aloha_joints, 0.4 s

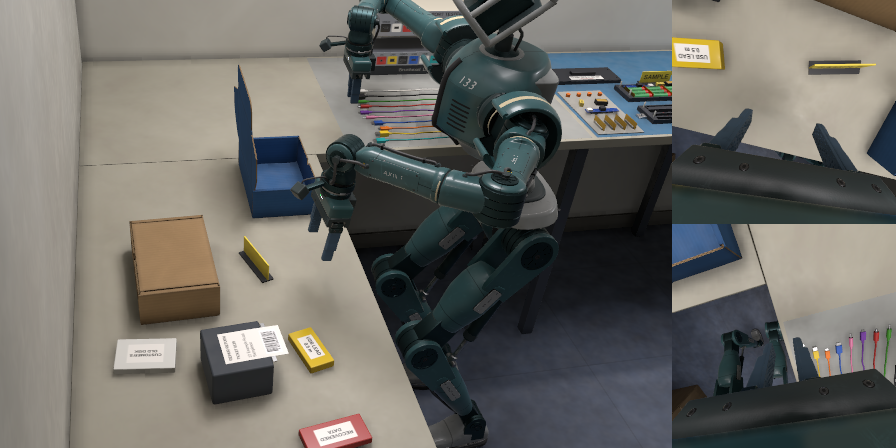R joints 105 69 -89 137 -76 96 -112, 303 -240 161, 1 0 -100, 1 -100 0, 26. L joints 104 63 -101 102 90 -82 46, 484 324 125, 16 0 -99, 12 -99 2, 85. Torso joints 342. Base. Camera 777 1595 1105, -20 -79 -58, -98 18 8
[1.810, 1.100, -1.770, 1.789, 1.574, -1.438, 0.811, 0.77, 1.831, 1.201, -1.550, 2.389, -1.322, 1.677, -1.947, 0.24, 0.342, 0.000, 0.000, 0.000]

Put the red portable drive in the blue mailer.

[1.829, 1.183, -1.811, 1.470, 1.659, -1.556, 0.442, 0.78, 1.830, 1.202, -1.548, 2.391, -1.315, 1.681, -1.945, 0.24, 0.341, 0.000, 0.000, 0.000]
